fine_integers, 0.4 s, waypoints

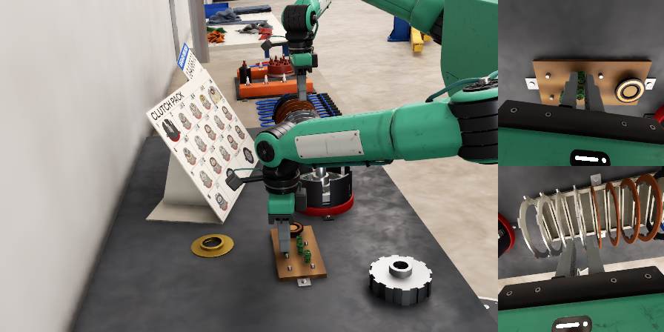R 504 -231 1047, -1 1 -100, -1 -100 -1, 16. L 620 297 899, 0 -1 -100, -17 -98 1, 11. Camera 699 1196 1450, -2 -92 -39, -100 5 -7
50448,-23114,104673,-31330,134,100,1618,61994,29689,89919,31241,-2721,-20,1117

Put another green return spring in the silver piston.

50440,-23090,104679,-31329,135,102,1618,61361,28728,93761,31242,-2726,-22,27
